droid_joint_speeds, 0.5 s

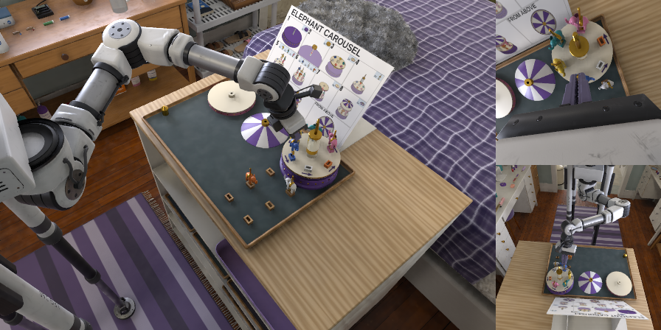R joints -48 103 89 105 95 75 -56, 808 -57 162, 38 -3 -92, -7 -100 0, 3. Torso joints 681. Base. Camera 364 -550 858, 32 53 -79, 86 -51 0

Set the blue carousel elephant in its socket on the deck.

[0.00, -0.02, 0.03, 0.02, 0.04, -0.01, -0.06, 0.94, 0.000, 0.000, 0.000, 0.000]
